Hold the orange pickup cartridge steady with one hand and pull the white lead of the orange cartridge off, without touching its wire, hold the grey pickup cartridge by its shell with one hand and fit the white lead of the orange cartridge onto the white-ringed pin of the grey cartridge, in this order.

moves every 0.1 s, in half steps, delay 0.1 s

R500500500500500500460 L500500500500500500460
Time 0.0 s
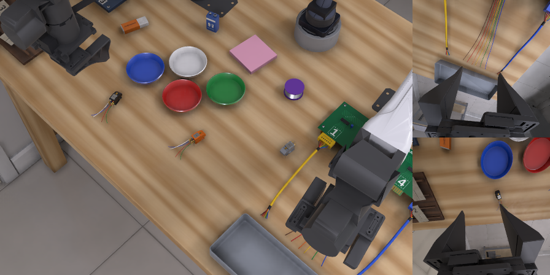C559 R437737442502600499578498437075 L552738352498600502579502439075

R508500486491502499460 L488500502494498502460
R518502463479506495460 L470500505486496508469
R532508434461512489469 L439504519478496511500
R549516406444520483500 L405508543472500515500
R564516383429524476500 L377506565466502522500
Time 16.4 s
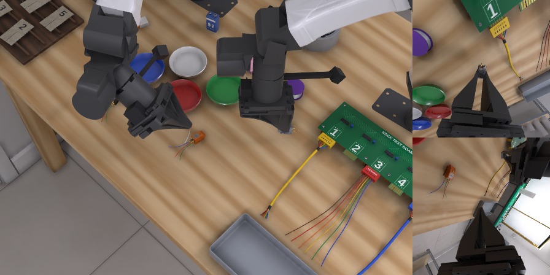C559 R490734396568562460572433518002 L532751405499596473484473405012

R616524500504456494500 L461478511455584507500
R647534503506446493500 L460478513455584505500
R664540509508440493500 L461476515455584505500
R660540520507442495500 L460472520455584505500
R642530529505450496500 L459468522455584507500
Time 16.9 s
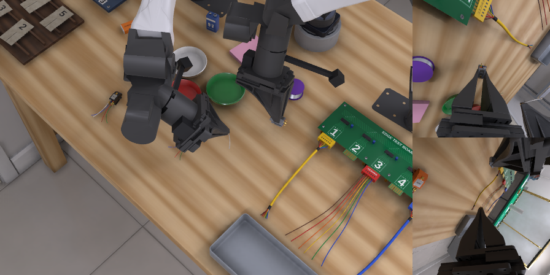C559 R511738395576561478565433535002 L528751410485590458445457428012

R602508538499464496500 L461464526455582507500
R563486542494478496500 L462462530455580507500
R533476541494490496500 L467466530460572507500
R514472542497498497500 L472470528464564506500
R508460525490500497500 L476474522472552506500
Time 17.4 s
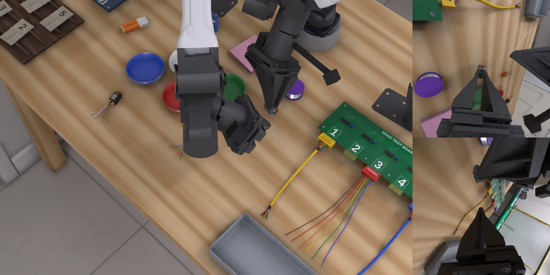C559 R528742404579562496557430543002 L524748417463579452419447474012

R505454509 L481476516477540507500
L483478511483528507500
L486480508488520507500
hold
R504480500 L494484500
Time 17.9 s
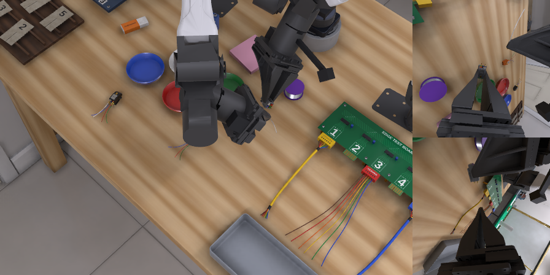C559 R528739405579561494557431545002 L522747419455576452416446493012

L497486499494506507500
hold
hold
R509480496492502495500
R513482495489504494500
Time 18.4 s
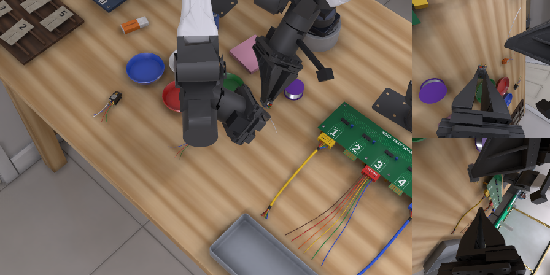C559 R528739405579561494557431545002 L522747419455575452416446495012

R517488500488506492500
R521490509486510491500
R522490517485510489500
R524490523485510489500
R522488519487508490500
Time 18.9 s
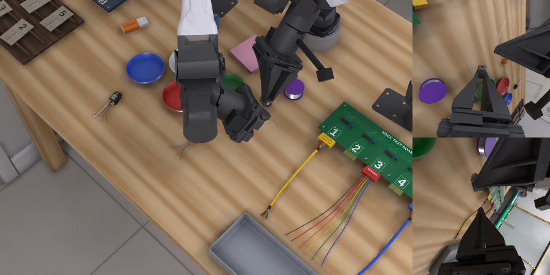C559 R529744409579560491558430542002 L522747419455575452416446495012

R521486515488506492500
R520484512491504493500
R516482509
R515478505
hold
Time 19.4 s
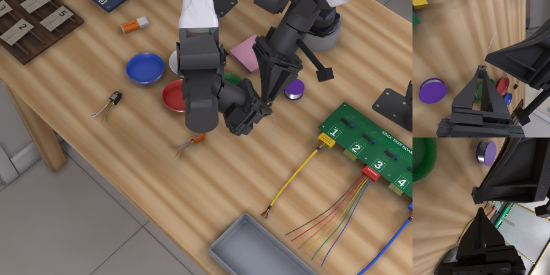C559 R530746412580558487558429540002 L522747419455575452416446495012

hold
hold
R511476511500498494500 L500490500500500506500
R510478520505498492500 L502492499503496507500
R511478522507498491500 L502494499
R511480522
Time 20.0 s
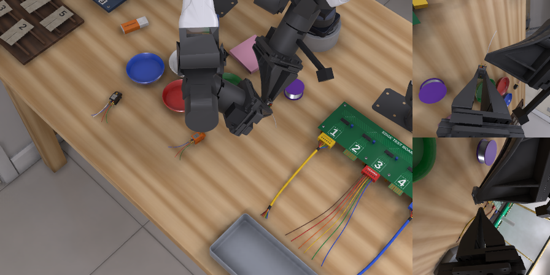C559 R530746412581558487557429541002 L522747419455575452416446495012

L502494499503496507500
hold
hold
R507484519507500497500
R507484519509502496500 L502494499503496507500
R507484517512502498500
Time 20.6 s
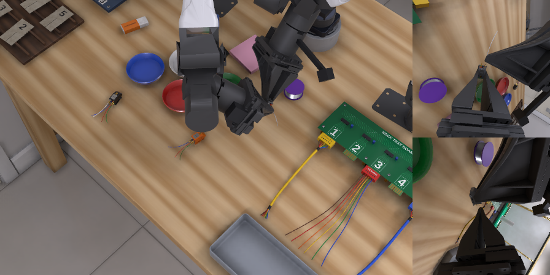C559 R530745413581557488556428540002 L523747419455575452416445494012

R507484517
hold
hold
hold
hold
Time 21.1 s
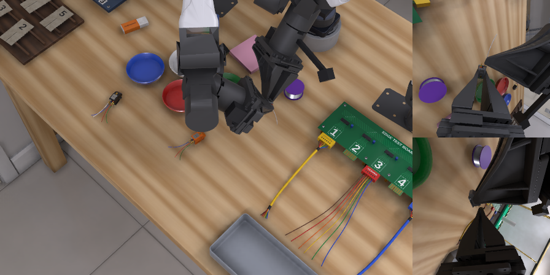C559 R530745414581557489557426537002 L523747419455575452417445493012

R505486507497498499500
R502488506493494498500
R502488506491492499500
R502490506
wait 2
R505488507495494498500 L501492502
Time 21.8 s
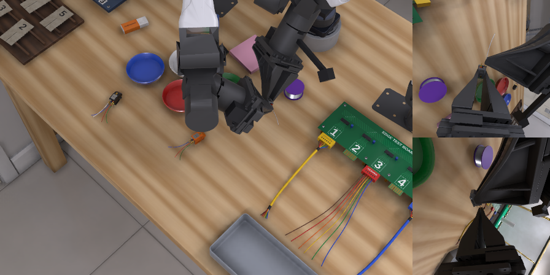C559 R530746414581557489556428540002 L523747419455575452417445493012

R502490506493494498500 L499492503500500504500
hold
R502490506494494500500 L500492504
hold
hold
R502494516504496499500 L505488490495496504500
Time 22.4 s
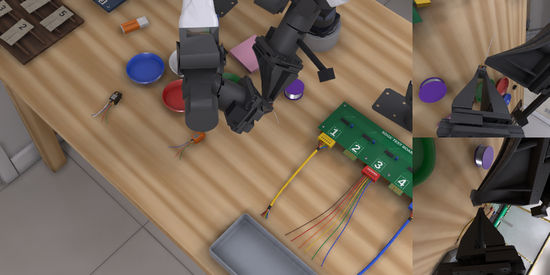C559 R530746414582557490556428542002 L523747419455575452417445493012

R500500528511496500500 L511484474488490502500
R496504540520496501500 L519478460481486501500
R497508553526496501500 L525474449475484501500
R495510558529494502500 L530470445472484500500
R497512563530494501500 L531468443470482499500
R496512562 L531468443
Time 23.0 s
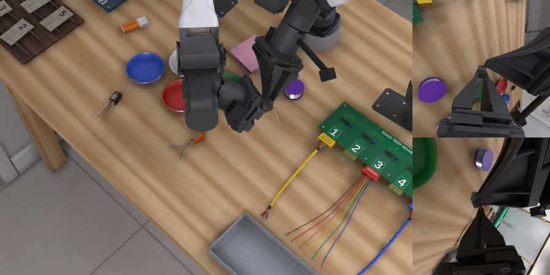C559 R530746415582557491555427541002 L523747418455574450418444491012

hold
hold
R496512555529498504500 L528472451473488496500
R498506533518500502500 L516480470482492498500
R501500508505500502500 L505490492494498500500
R502494495496500500500 L496496506501500502500
R503488486491500499500 L491500516506502504500
R504488483490500497500 L491500516
R503488486
R503490490495500498500 L494498507503500503500
R502492495497500499500 L497496503501500502500
R503492497 L496496501
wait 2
R503494497497500499507
hold
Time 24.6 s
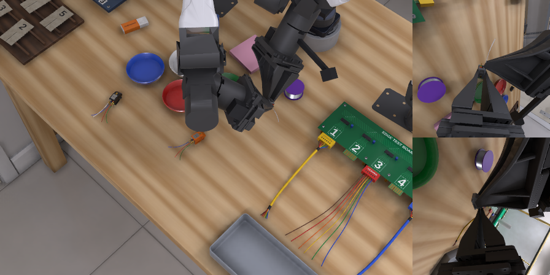C559 R530746415582557491554428544002 L523747419454574450419443490012

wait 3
R500494500498500501500
R494488502
R483474507499498498500
R474466504501496497500
R465466499506496498500
R461466487 L499496503
R466474483 L501498502501498502500
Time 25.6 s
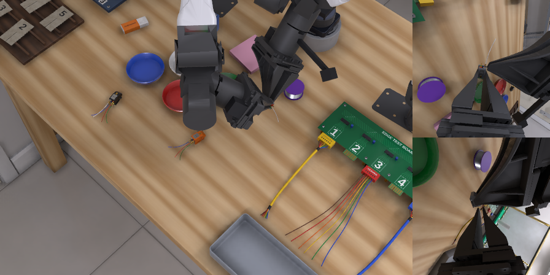C559 R528743415582556492554428544007 L523747419454574450419443490012

R472486487 L506504500506490498500
R475490497 L515514494513478495500
R465482503509496496508 L524522489522462491500
R442468510505496496500 L528526483533442491500
R415464529501496497500 L529528476540428493500
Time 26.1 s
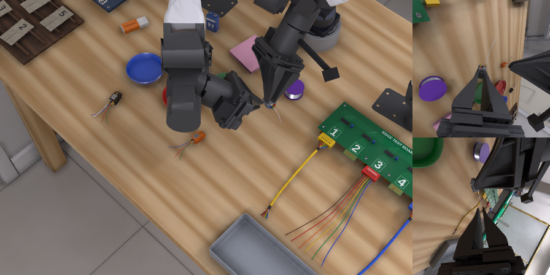C559 R523738411582557492554428544012 L524747418457575450419443484012

R391470562497498503500 L532526472545418493500
R386480587498498505500 L535524474547414495500
R396484598498498505500 L537522479547412495500
R417480595498498505500 L537520484547412495500
R436476574 L534516489547412495500
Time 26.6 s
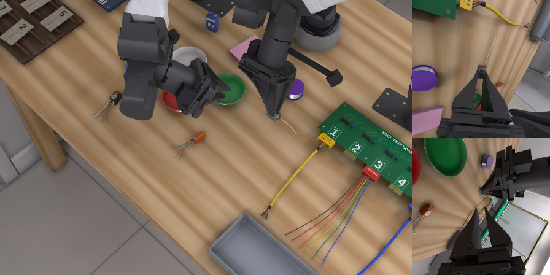C559 R504735418582557490555428543015 L527750411478586454437451439012

R456482558495496504500 L531514492547412495500
R470486544 L529512493547410495500
R480490536500498504500 L526510496545410495500
R485488527 L525508497545410495500
L522506500545412495500
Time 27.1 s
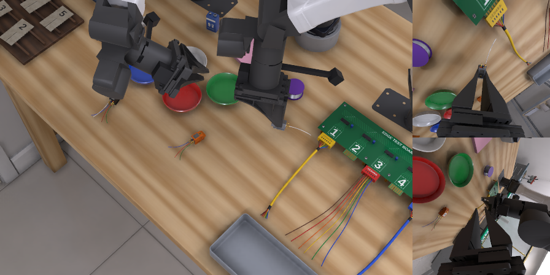C559 R496733426581557489556429543015 L530751406496595470478470407012

R490486519 L515502501545412495500
L511498500545412495500
L506496498543412496500
L503502497542420497500
L503516497536430499500
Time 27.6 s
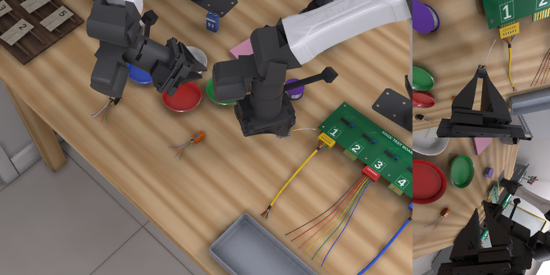C559 R495733426581558489556429543015 L533752401505600495531493405012

L500528500530446499500
L499536503522462500500
L498544507
L499552509
L497554510
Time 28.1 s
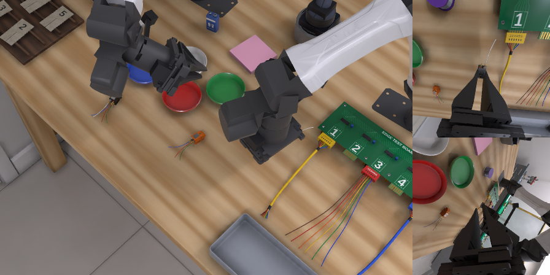C559 R495733426581558489556429543015 L534754398504600507555504417012

L496554506506494500500
L498552505
L497550503
L500544504
L501536504506494498500
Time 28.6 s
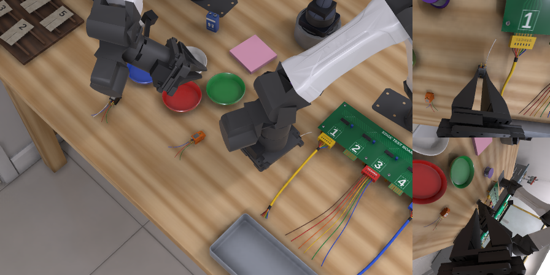C559 R495733426581558489556429543015 L534760399505599509556505417012

L501528504
L502528506
hold
hold
L502524506505496496515
L502520506
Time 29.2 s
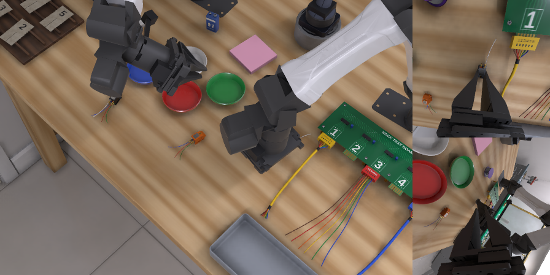C559 R495733426581558489556429543015 L534762399504599509557505418019

hold
L505510507
L500484506503496501500
L500458506503496503500
L503436507
L505416507503496503500
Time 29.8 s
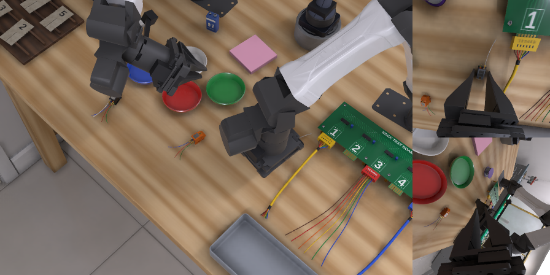C559 R495733426581558489556429543015 L535762399506599510557505418027

L500396506
L500390506
L500398506501496504500
L501412508503496503500
L503430507503498503500
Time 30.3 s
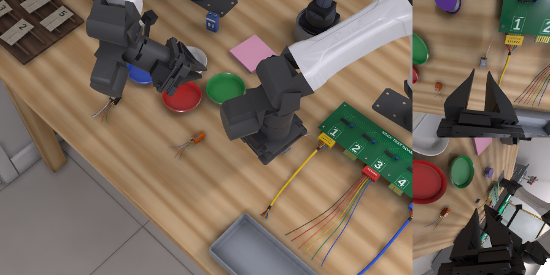C559 R495733426581558489556429543015 L534748399504600509557505418027

L503444507503498503500
L501456508
L498464507502498506500
hold
hold
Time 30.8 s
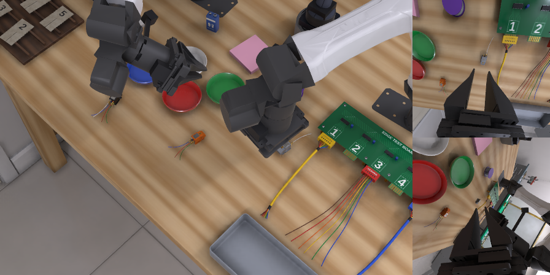C559 R495733426581558489556429543015 L534743399504599509557505418027

L496474506
hold
hold
hold
hold
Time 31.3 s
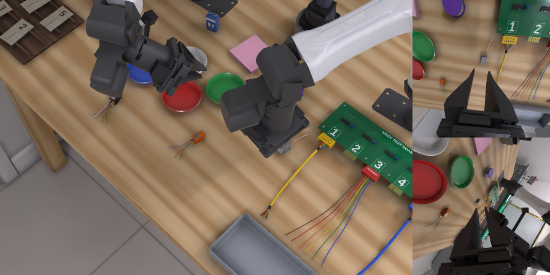C559 R495733426581558489556429543015 L534743399505599509557505418027

hold
hold
hold
hold
hold
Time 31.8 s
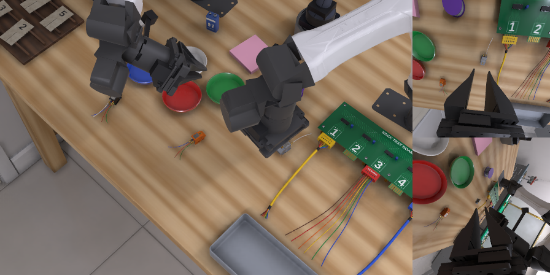C559 R495733426581558489556429543015 L534743399505599510557505418027

done
